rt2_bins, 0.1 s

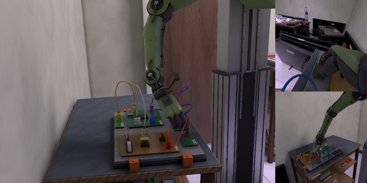R 174 -470 844, 14 41 -90, 95 -30 2, 0, tips 16 37 124, 16 58 125, 6 45 62, -10 43 56. Base. Camera 1052 -966 1271, -90 33 -27, 35 93 -5

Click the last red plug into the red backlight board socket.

0 128 128 128 128 127 128 255 128 128 128 128 128 128 128 128 128 128 128 128 128 128 128
